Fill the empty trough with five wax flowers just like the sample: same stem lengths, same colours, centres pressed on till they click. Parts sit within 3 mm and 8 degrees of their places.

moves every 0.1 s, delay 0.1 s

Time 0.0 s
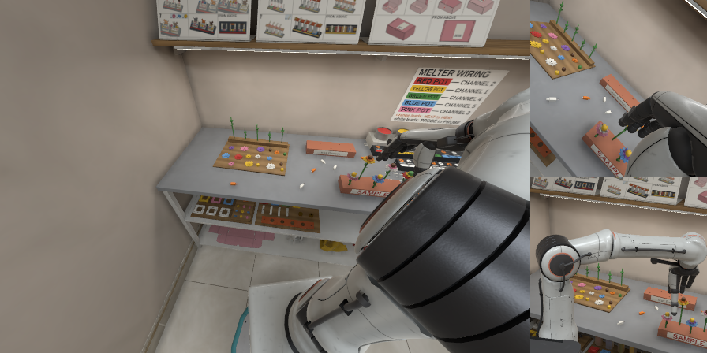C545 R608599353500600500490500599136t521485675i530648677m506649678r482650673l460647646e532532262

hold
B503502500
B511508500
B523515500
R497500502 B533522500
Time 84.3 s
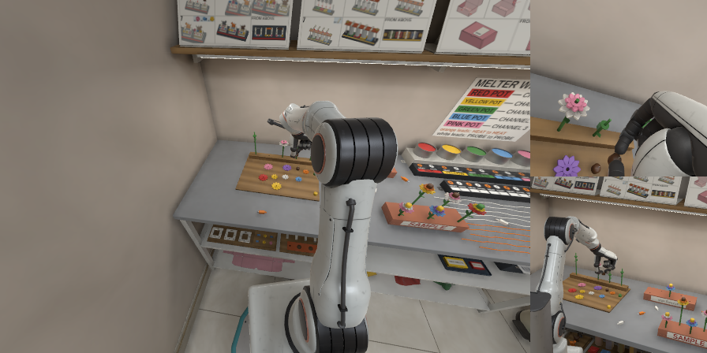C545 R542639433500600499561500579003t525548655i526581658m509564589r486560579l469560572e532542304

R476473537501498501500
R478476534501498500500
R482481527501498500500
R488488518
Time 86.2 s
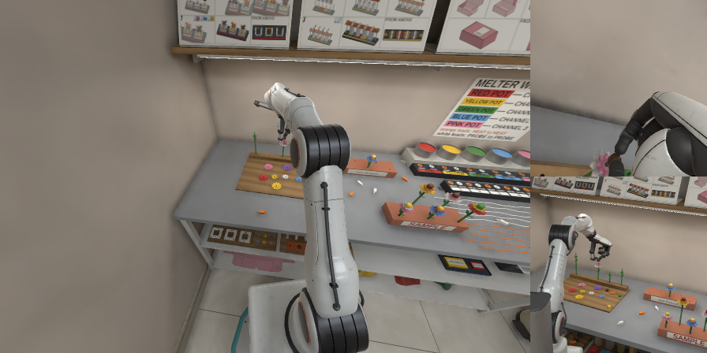C545 R529631454500600500558500582003t525548655i526581658m509564589r486560579l469560572e526555322

R501508499
hold
hold
R500499499
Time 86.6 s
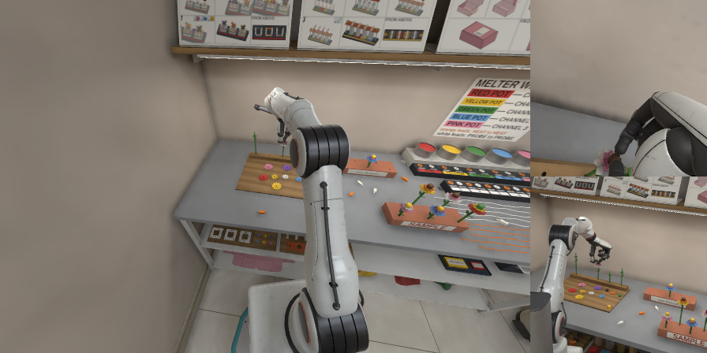C545 R529634453500600500558500582003t525548655i526581658m509564589r486560579l469560572e526555322

hold
hold
R501501499t501510496i501490495r499501500
R501504499t502515494i503486492m500500501
R501507499t502516493i503485491
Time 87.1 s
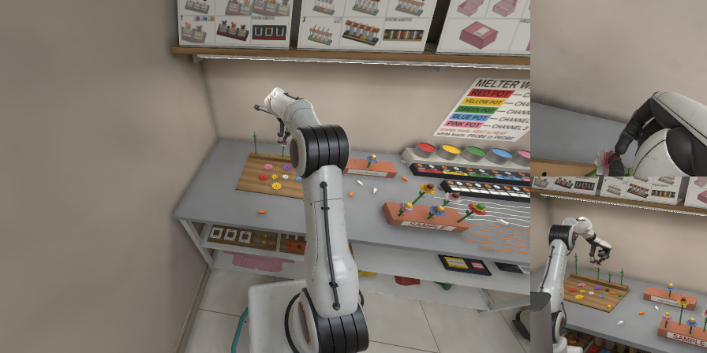C545 R529635454500600500558500582003t525548655i526581657m509564589r486560579l469560572e526555322

R500511498i503484491
R500513498m500500499
R500515498
hold
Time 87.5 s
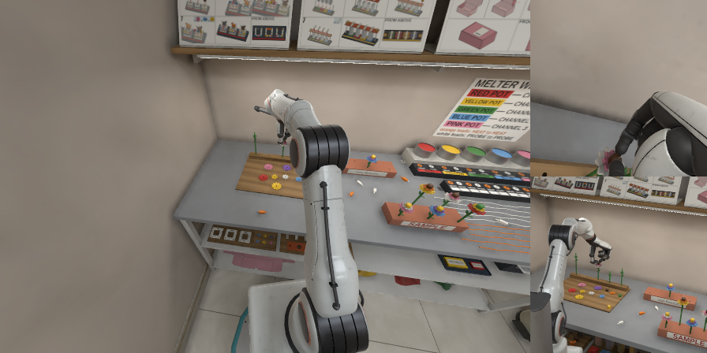C545 R529636454500600501557499582003t525548655i526581657m509564590r485561580l469560572e526555323

hold
R501509498
R501505498
R501501498
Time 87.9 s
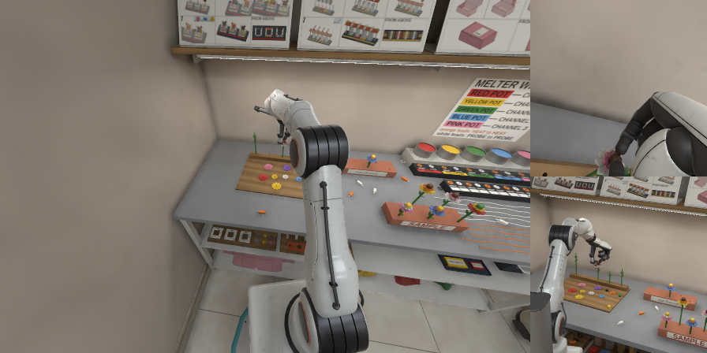C545 R529636454500600501557499582003t525547655i526580656m509564589r485561580l469560572e526555323

R501498498
hold
hold
Rt501513494i502488494r500501499
Rt500509496i501492496l500500499
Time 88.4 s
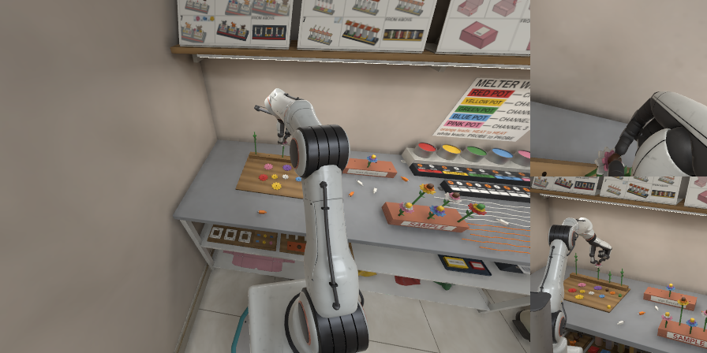C545 R529635454500600500558500582003t525548655i526580657m509564589r485561580l469560572e526555322

R500498499
R500496499
R500493499t501509496l501500500
R500490499
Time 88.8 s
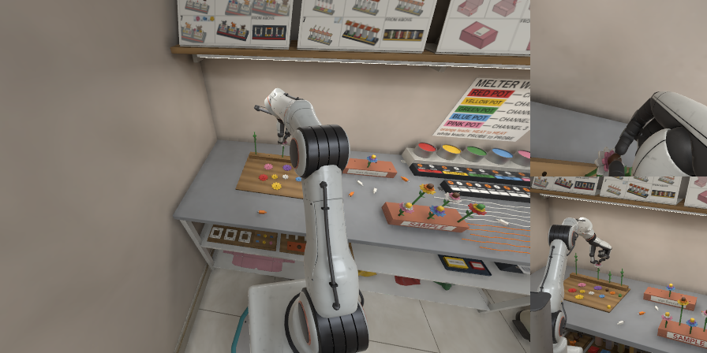C545 R529635453500600500558500582003t524548655i526580657m509564589r485561579l468560572e526555322

R500490499
R501492499
R501495499
hold
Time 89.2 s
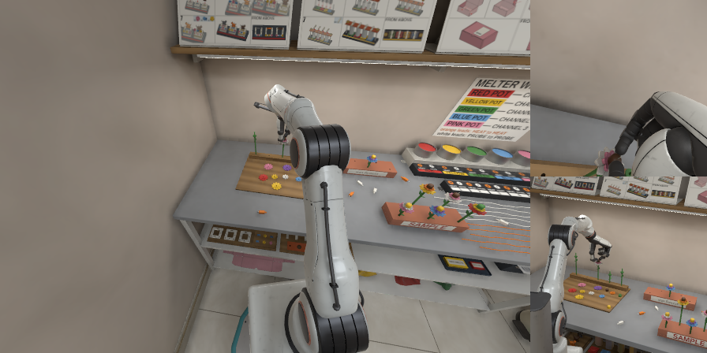C545 R529631453500600500558500582003t524548655i526580657m509564589r485561579l468560572e526554321

hold
hold
R501488500
R504477501
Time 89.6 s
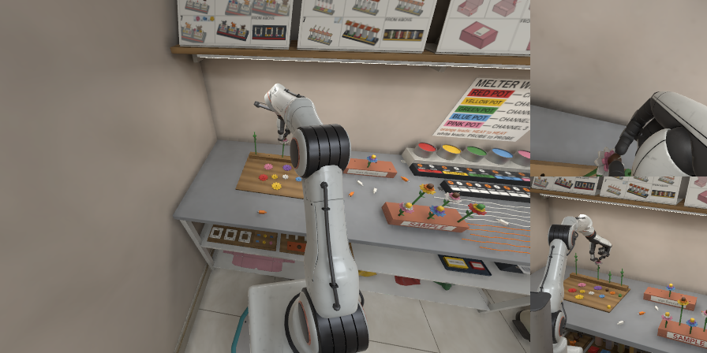C545 R529630454500600500558500582003t524548655i526580657m509564589r485561579l468560572e526554321

R513474503
R525481507501500500500
R539491511501500499500
R548497511502499499500
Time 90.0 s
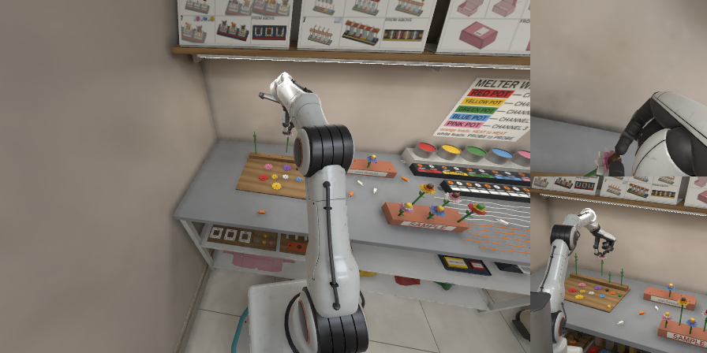C545 R539621457501600501557499582003t524548655i526580657m509564589r485561579l468560572e530556323

R552500507
R554500501t502511495i502490495
R554499495501500500500t502513494i502489494
R553498489t502514493i503487493
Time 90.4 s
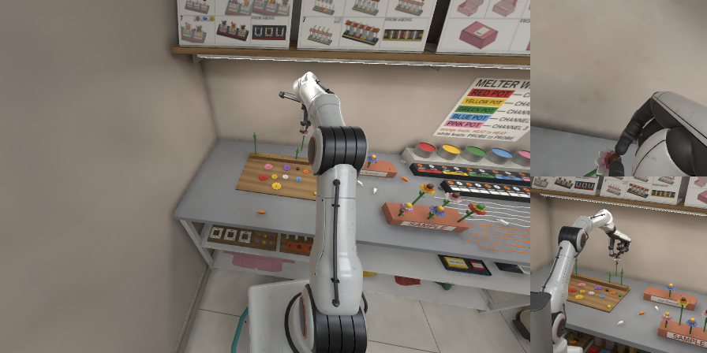C545 R559622458501600502557498582003t524548655i526580657m509564589r485561579l468560572e536556324

R553496486t502516493i503486493
R553497486501499500500t502517492i503485492
R553498487
R553499488i502484491
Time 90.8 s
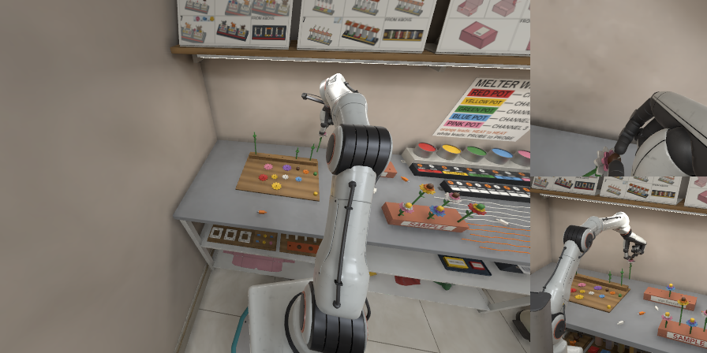C545 R582621453501600502556498583003t525548655i526580657m509564589r485561579l468560572e545554320

R553499489501500499500
R552500489
R553500488501500499500
R553499488
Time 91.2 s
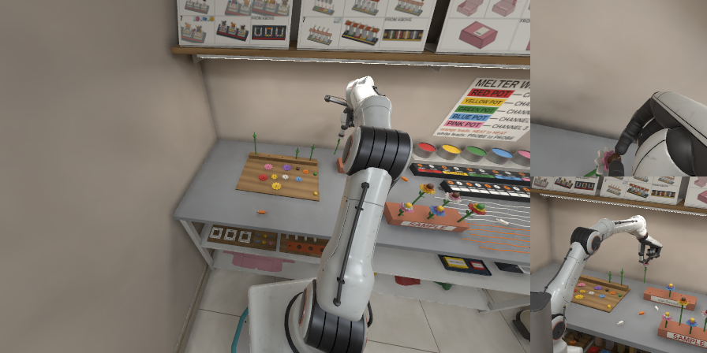C545 R605622448502600503555497583003t525548655i526580657m509564589r485561579l468560572e553554319

R552498488501500499500
R552499488
R552499487501499499500
R551499488
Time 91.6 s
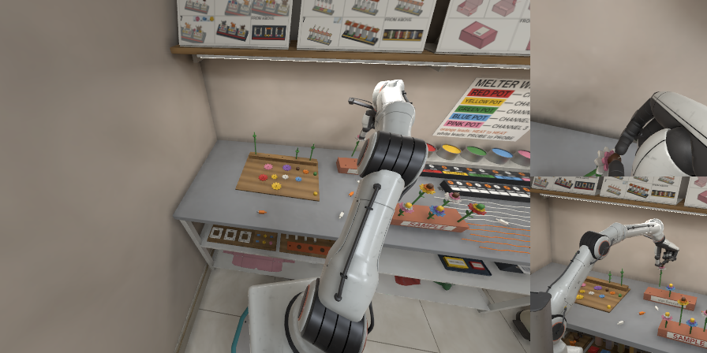C545 R628622443502600503554496584003t525548655i526580657m509564589r485561579l468560572e562558319

R549499489
R544500490
R534500492
R525501494501500499500
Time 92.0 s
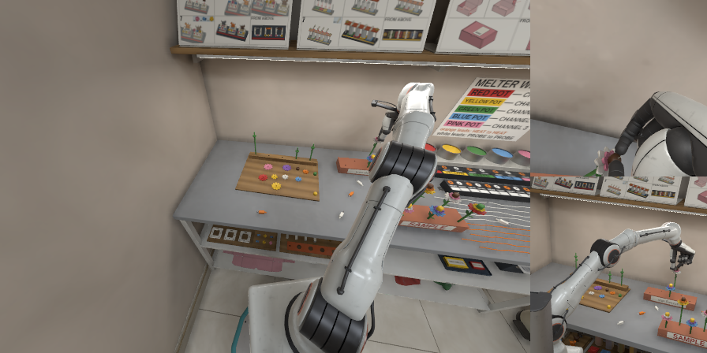C545 R648622438502600504554496584003t525548655i526580657m509564589r485561579l468560572e572565321

R514501496
R508500497
R505500498t502515493i503486492
R503500498t501510495i502490494
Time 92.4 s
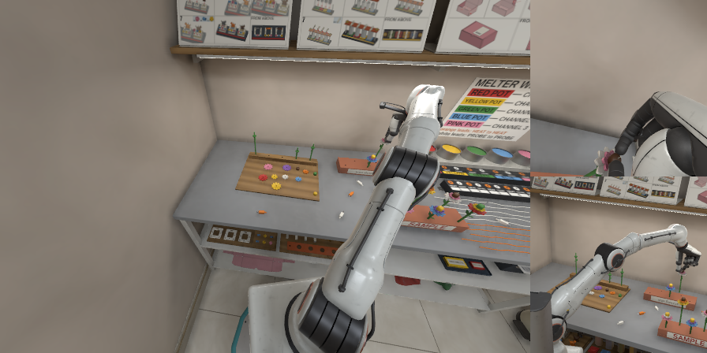C545 R654623437503600504554495584003t525548655i526580657m509564589r485561579l468560572e577569321

Rt501508496i502492496
R500498499
hold
hold
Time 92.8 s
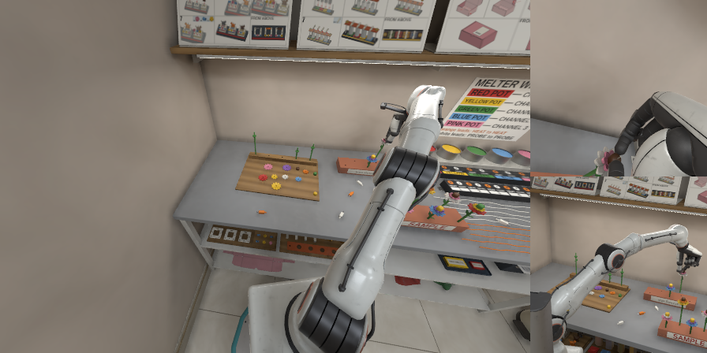C545 R655623437503600504554495584003t525548655i526580657m509564589r485561579l468560572e577570321

hold
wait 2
R498497498500499500500
hold
R498498498500500500500
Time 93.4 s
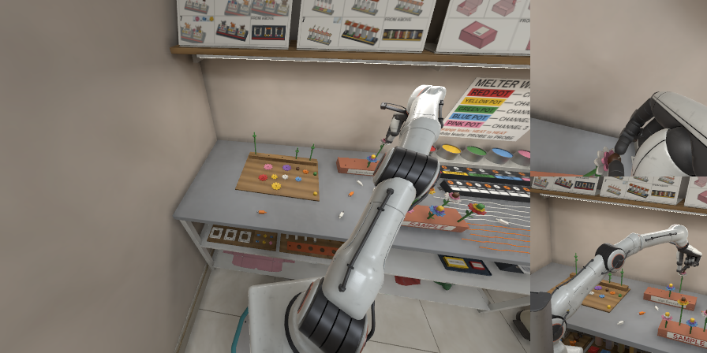C545 R655623437503600504553495585003t525548655i526580657m509564589r485561579l468560572e577570321

hold
hold
hold
R505501494
R509505490
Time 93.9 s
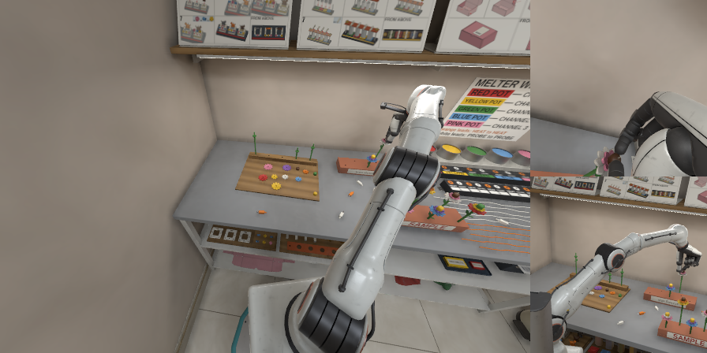C545 R655623437503600504553495585003t525548655i526580657m509564589r485561579l468560572e577570321

R507506492t501509496i501491495
R501505497
R499504499t501508497i501492496
R499504499
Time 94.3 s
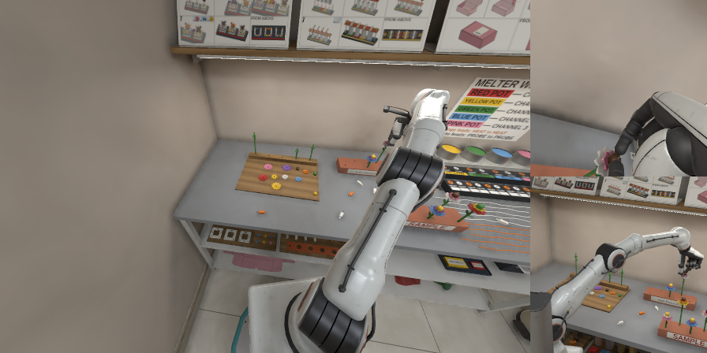C545 R657626434503600504553495585003t525548655i526580657m509564589r485561579l468560572e578569320

hold
Rt501510496i502490495
Rt501511495i502489494
Rt501513494i502488493
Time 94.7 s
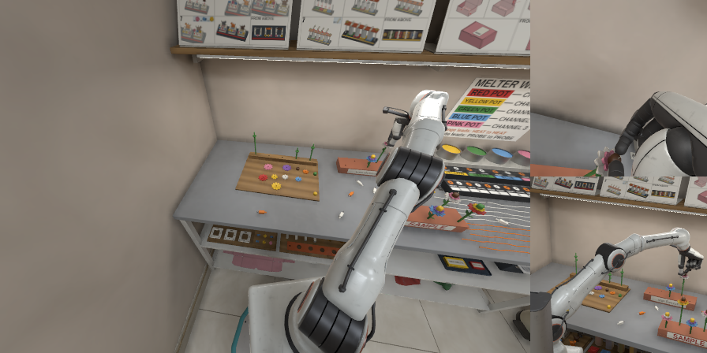C545 R657626435503600504553495585003t525548655i526580657m509564589r485561579l468560572e578569320

Rt502514493i503486492
Rt502516493i503485492
Ri503484491
R499498499
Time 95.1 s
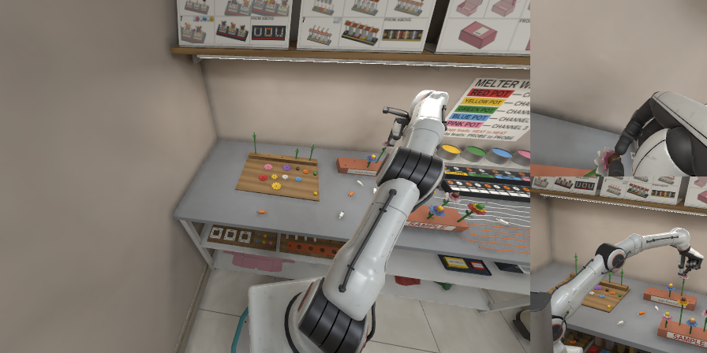C545 R657626435503600504553495585003t525548655i526580657m509564589r485561579l468560572e578569320

R499494499t502517492
R496491501t502516493i503485492
R493489504t501511495i502489494
R492492505t501508496i502492495
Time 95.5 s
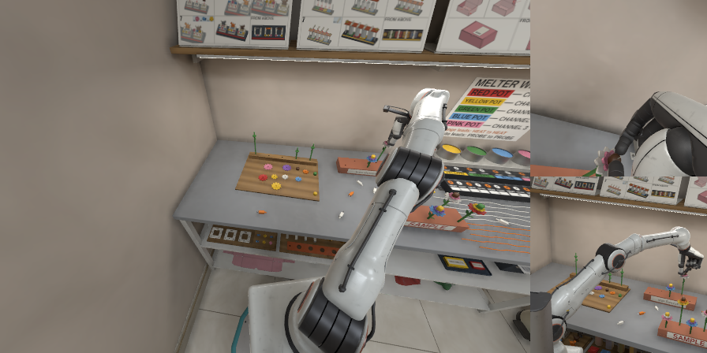C545 R657625435503600504553495585003t525548656i526580657m509564589r485561579l468560572e578569320

R494496504
R496498502
Ri501492496
hold
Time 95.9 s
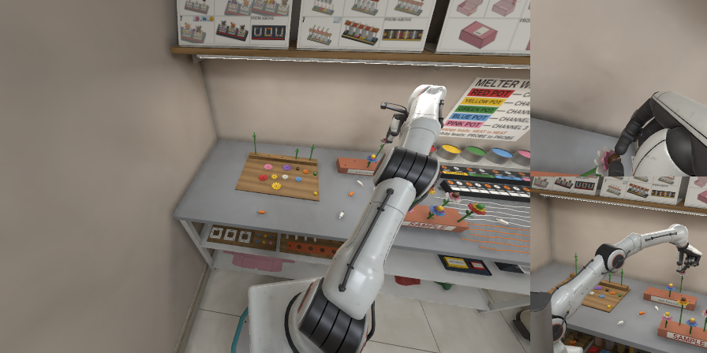C545 R655623437503600504553495585003t525547656i526580657m509564589r485561579l468560572e577570321

hold
hold
R503502491
R506506485
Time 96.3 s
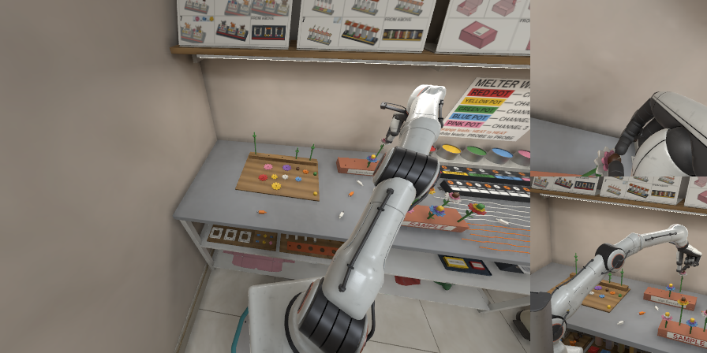C545 R655623437503600504553495585003t525547656i526580657m509564589r485561579l468560572e577570321

R505506488t501509496
R501504496
R499504499
R499505499
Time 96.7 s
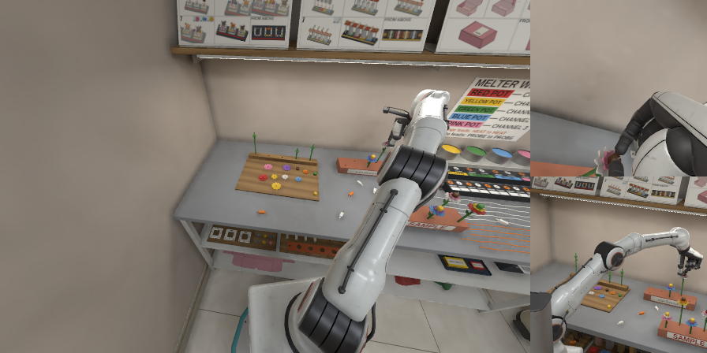C545 R657626433503600504553495585003t525547656i526580657m509564589r485561579l468560572e577567319

hold
hold
hold
hold
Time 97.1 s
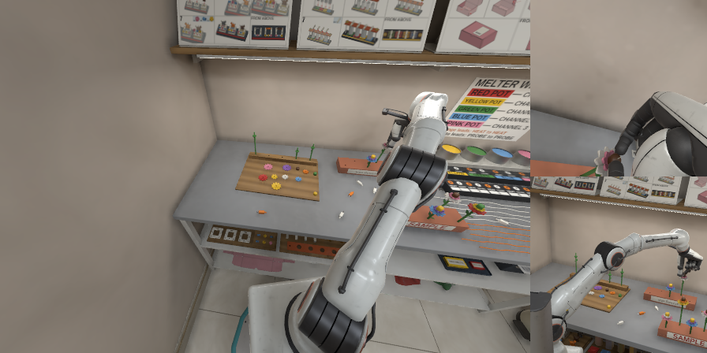C545 R657627433503600504553495585003t525547656i526580657m509564589r485561579l468560572e577567319

R499502502498500500500
R500506505496500500500
R499509506495500500500
R499509504496500500500
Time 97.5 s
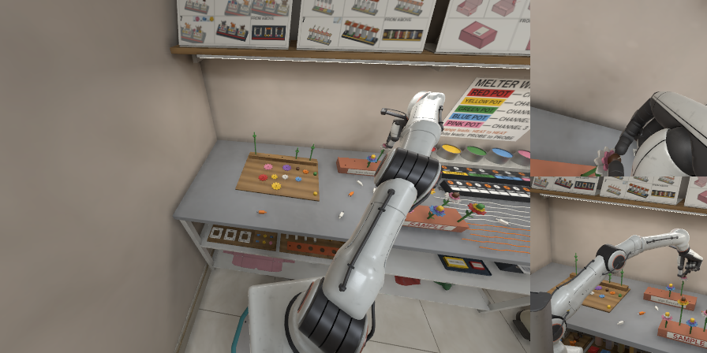C545 R657630435502600499553499585003t525547656i526580657m509564589r485561579l468560572e579573323

R499507502498500500500
R499506500
R499503499
R499501498
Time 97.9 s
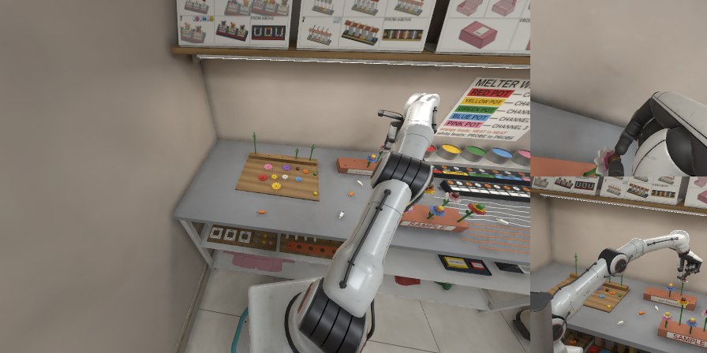C545 R657633436502600497553501585003t525547656i526580657m509564589r485561579l468560572e579576324

hold
R499499499
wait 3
Rt500504498i501496498
R499499499t500500499i500499500
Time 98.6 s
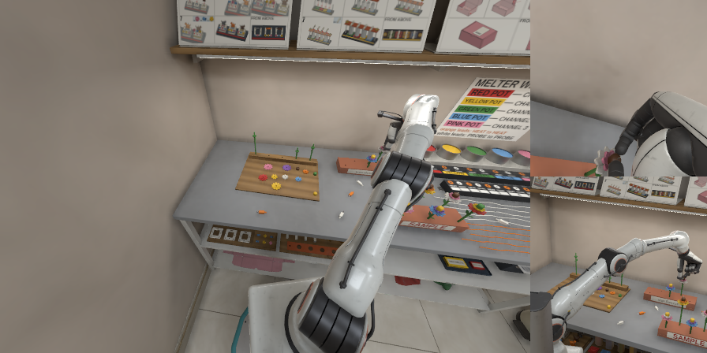C545 R657634436502600497553501585003t525547656i526580657m509564589r485561579l468560572e579575324

Rt500499500i500501500
Rt500498500i500502500
Rt500497500i499503500
Rt500496500i499504500
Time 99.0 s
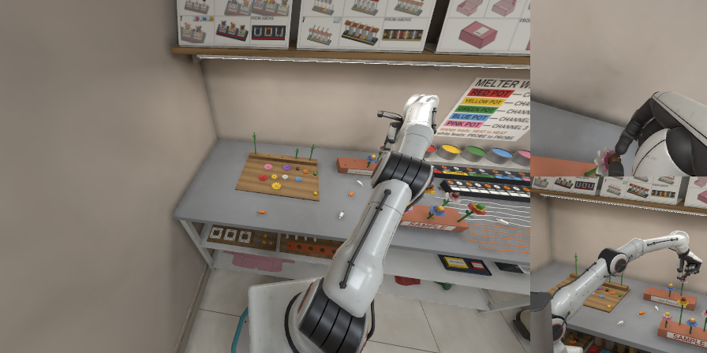C545 R657634436502600497553501585005t525546655i526581657m509564589r485561579l468560572e579575324

Rt500493500i499510500m500498506r500498505l501498505
Rt499489500i498514500m500497510l500498504
Rt497486505i498517501m500497511r500497510l501497508
Rt498491502m500500509r500499506l501499503
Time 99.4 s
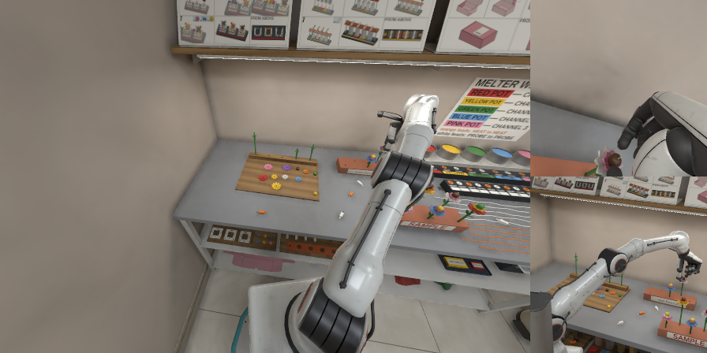C545 R657634436502600497553501585023t524534656i524596657m509561598r486559585l468557577e579575324

Rt499497500m500501507r500500505l502497505
Rr500500503l501498504
Rr500500503
Rm500500501r500500503
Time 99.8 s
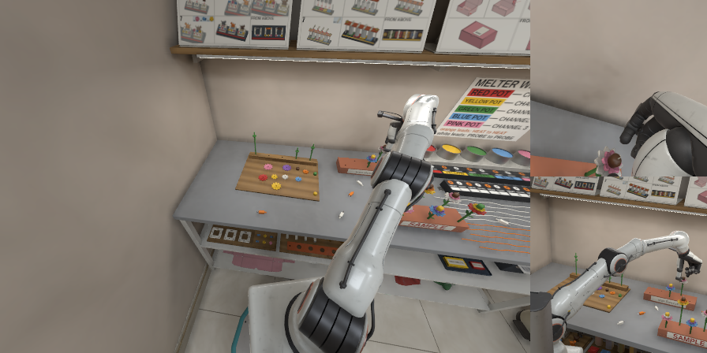C545 R657634436502600497553501585030t523531656i523602658m509562605r486558590l470554582e579575324

Rr500499502l501501502
Rr500499502
R499492499
R499480499
R492474499500498500500
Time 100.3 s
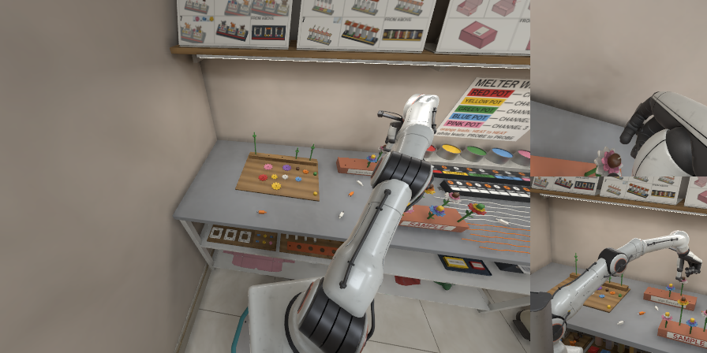C545 R657633436502600497553501585029t523531656i523602658m509562605r486557593l470555584e579575324

R481477499500495500500
R468486499500491500500
R455494499500487500500
R446502498500485501500
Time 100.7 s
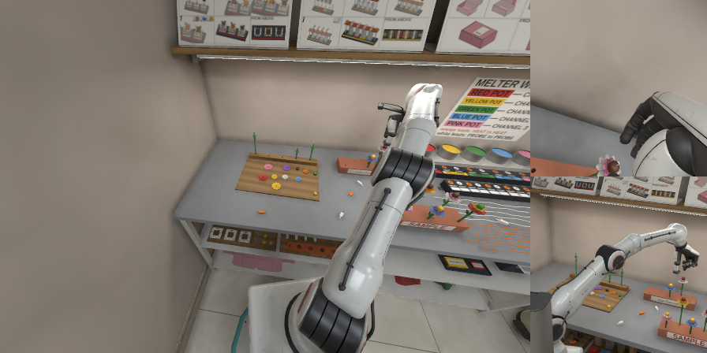C545 R649624436503600498547501588029t523531656i523602658m509562605r486557594l470555584e576570322

R442505499500484501500
R444505499500484501500
R445504499500484501500
R444503498500484501500
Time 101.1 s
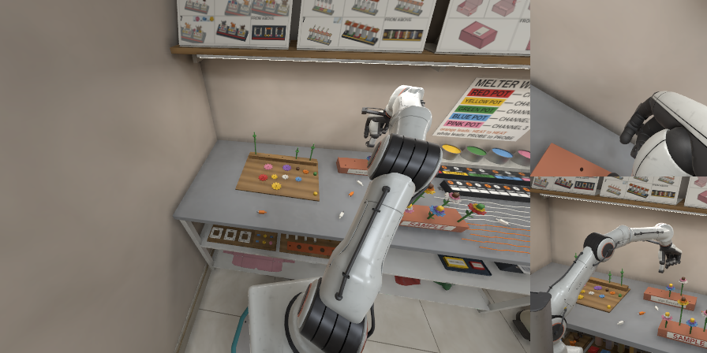C545 R623626436503600499522501598029t523531656i523602658m509562605r486557594l470555584e564555315

R443502498500484502500
R443501499500484502500
R444502500500484502500
R444503499500484502500
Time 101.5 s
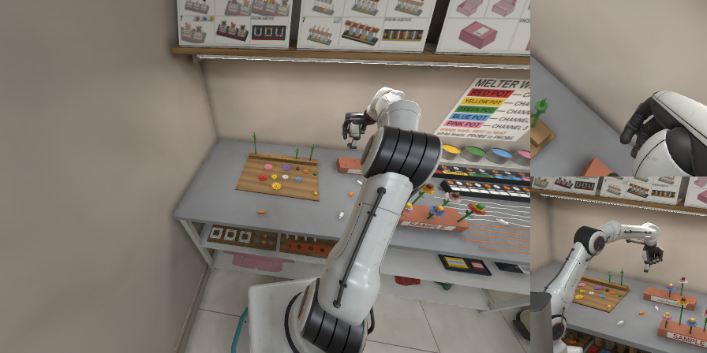C545 R602628436503600500501500600029t523531656i523602658m509562605r486557594l470555584e558551312

R445504499499484502500
R445506499499485502500
R445509500500485502500
R446512500500484502500
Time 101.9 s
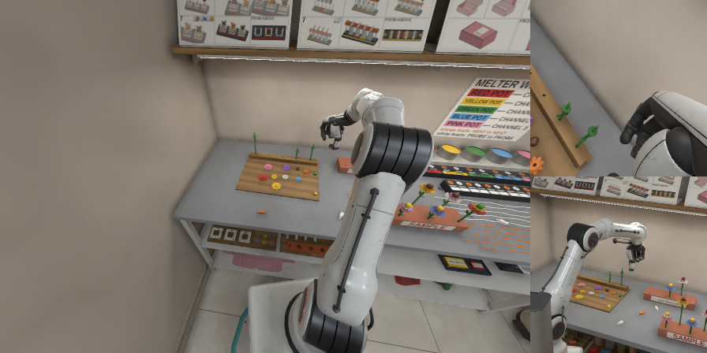C545 R574631437502600500474501597029t523531656i523602658m509562605r486557594l470555584e551548311

R447515500500484501500
R448519500500485501500
R448521500500485502500
R449523500500485502500
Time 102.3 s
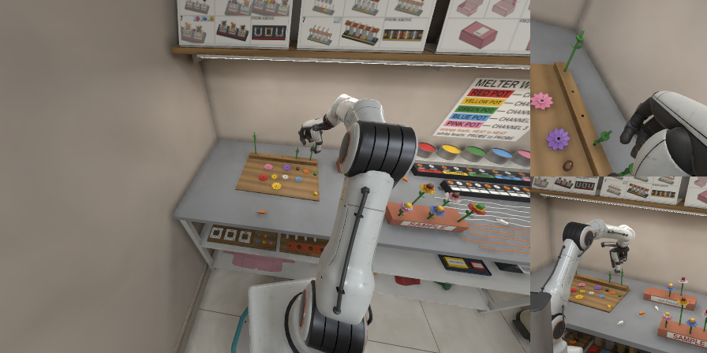C545 R554637437502600500455501589029t523531656i523602658m509562605r486557594l470555584e547548313

R450523500500485502500
R449523500500485501500
R449522500500485501500
R449523500500485501500
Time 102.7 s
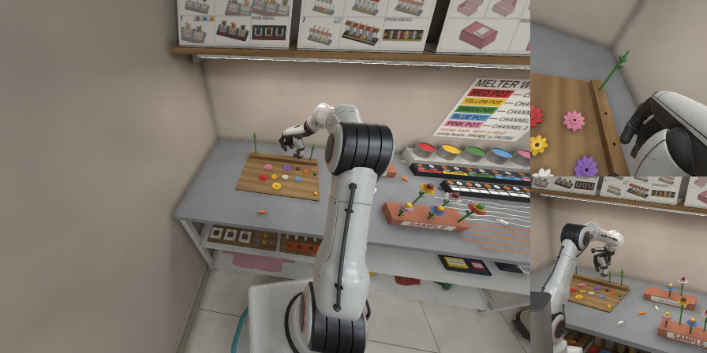C545 R529648438501600500433501575029t523531656i523602658m509562605r486557594l470555584e541553320

R451523500500486502500
R457522500500488502500
R468518500501491501500
R481512500501494501500
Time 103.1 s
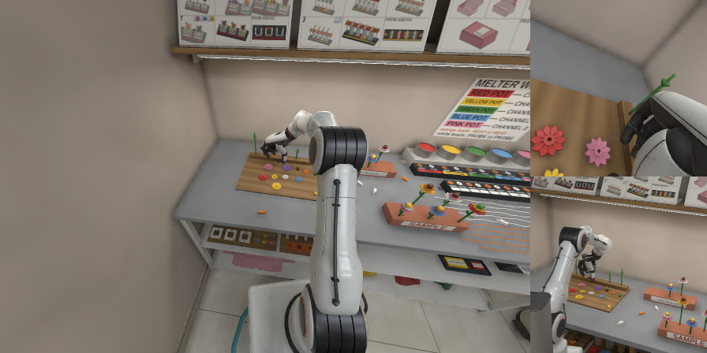C545 R511657438501600500421501561029t523531656i523602658m509562605r486557594l470555584e536558325

R492505500
hold
hold
R502499499
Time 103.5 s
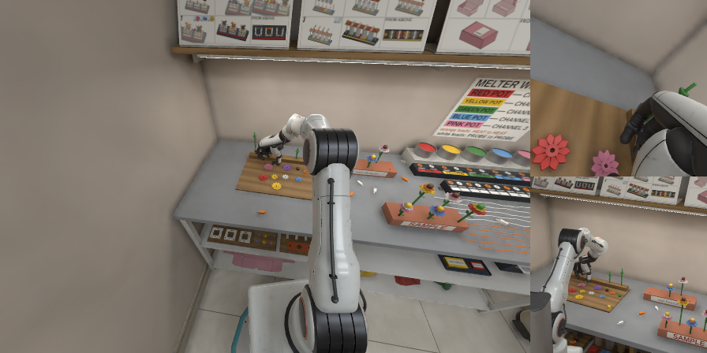C545 R506660439500600501418500557029t523531656i523602658m509562605r486557594l470555584e535560327

R502502499
R502509499
R501514499
R501516499
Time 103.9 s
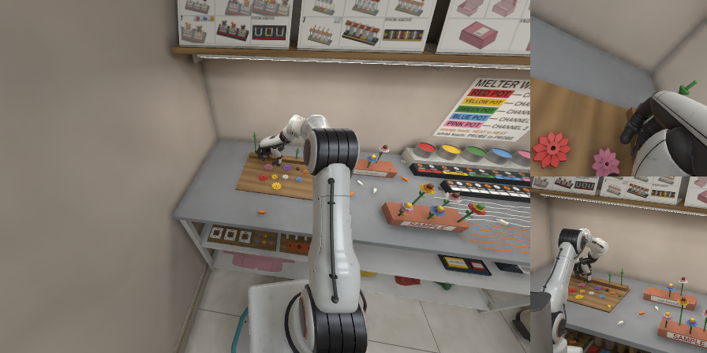C545 R506662439500600501418500557029t523531656i523602658m509562605r486557594l470555584e535560328

R501514499
R500511499
R500507499500500500500
R500503499
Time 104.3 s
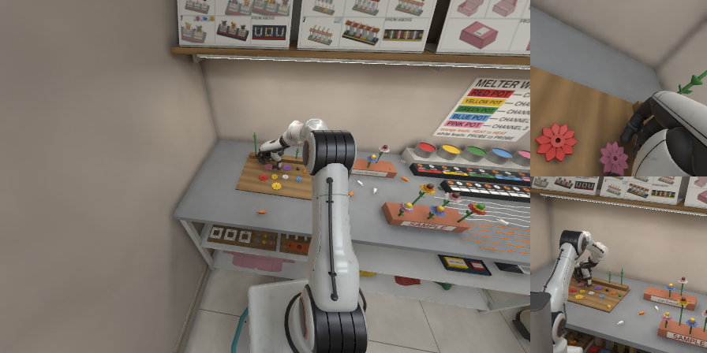C545 R506669439500600500418500557029t523531656i523602658m509562605r486557594l470555584e535562330

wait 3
R501500499
R502501499
hold
Ri499500501
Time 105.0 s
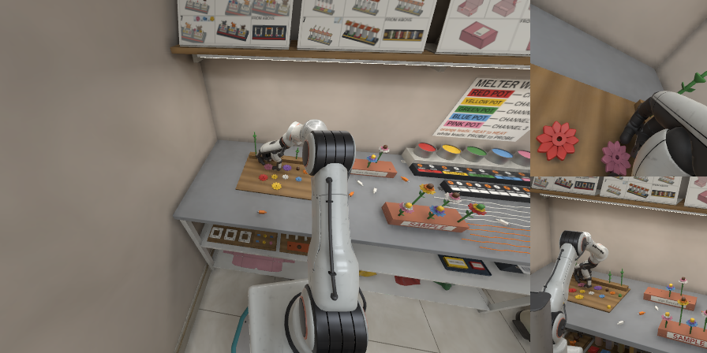C545 R507670439500600500418500557029t523531656i523602658m509562605r486557594l470555584e535563330

hold
hold
Rt501505498i501495499
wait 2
Rt500498501i500502500
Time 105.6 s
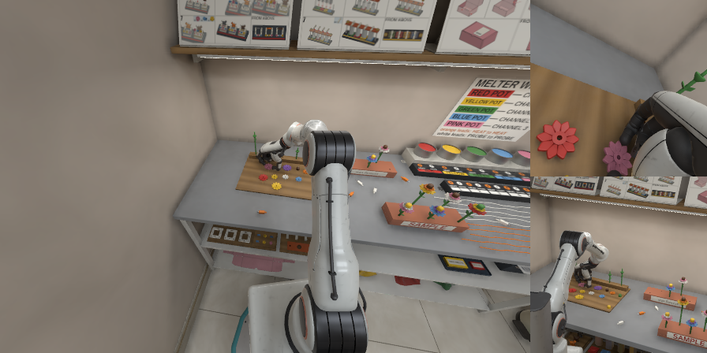C545 R507670439500600500418499557024t523535655i524598657m509562605r486557594l470555584e535563330

Rt500500501i499500500m500500498r500500498l500501498
Rt500502500i500498499m500499495r500500496l501500496
Rr500500496l501501496
Rt501506498i501494498m500500495r500500496l501501496
Rt501506498m500500495r500500496l501501496
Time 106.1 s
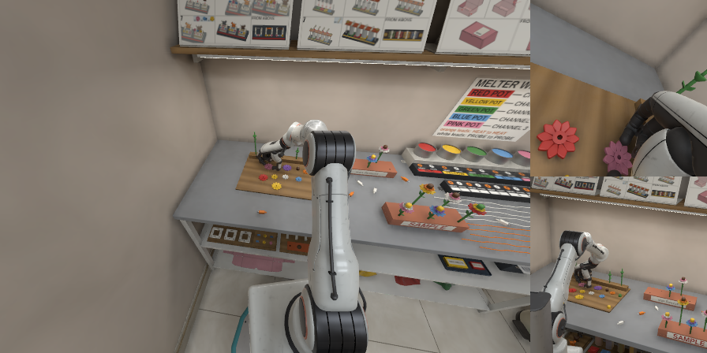C545 R507670439500600500418500557024t523535655i524598656m509561601r486557590l470556581e535563330

Rr500501496
Rm500500496r500501496l500501497
R501492500m500500496r500501496l500501497
R503480500500501500500m500500496r500501496l500501497
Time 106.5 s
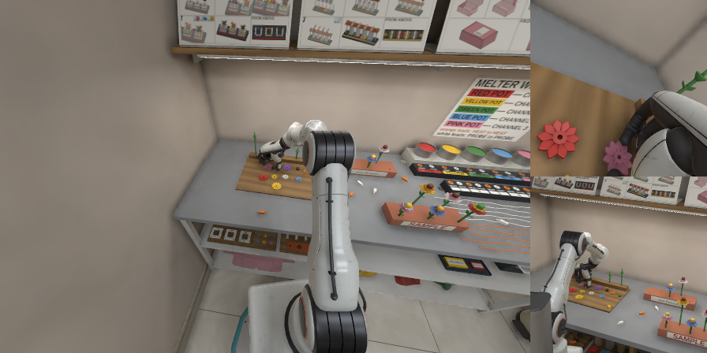C545 R507670438500600500418500557022t524536655i524597656m509561595r486558585l470557576e535563330

R511472502500504500500m500501496r499501496l500501497
R524472506500509500500
R535472510500513501500m500502498r499502498l500501498
R540469511500515501500
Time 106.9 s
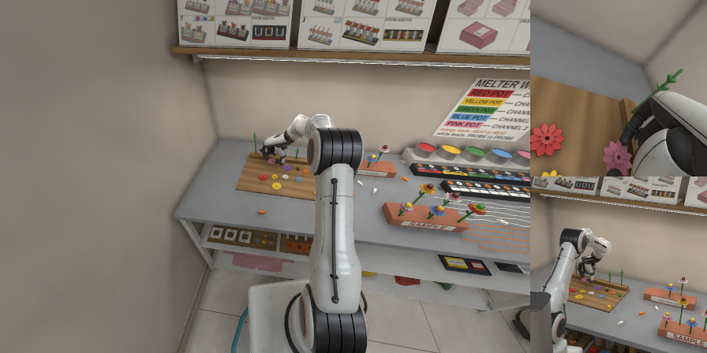C545 R514659440500600500423500564022t524536655i524597656m509562591r486559581l469559573e537559327

R542466511500516500500
R543466512500516499500
R543468512500516499500
R542469511500515499500
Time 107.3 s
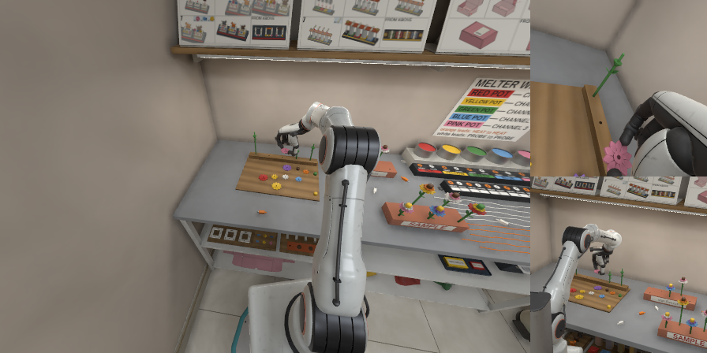C545 R532645446499600500441499581023t524536655i524597656m509563590r485560580l469559572e542556323

R535473509500513499500
R526480507500510499500
R516488504500506499500
R509493502500503499500
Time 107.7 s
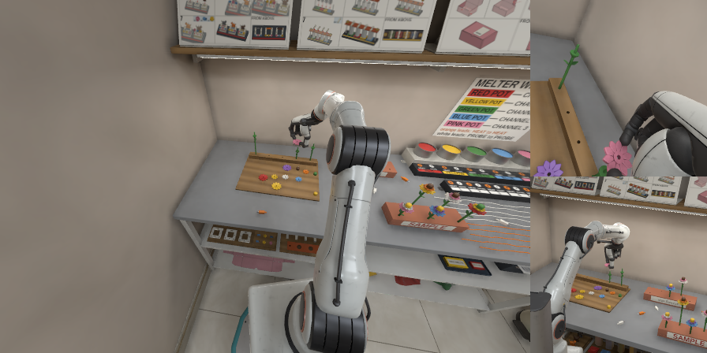C545 R546635449499600500457500590023t524536655i524597656m509563590r485560580l469559572e545555322

R505496501500502499500
R502498500
hold
R500499499
hold
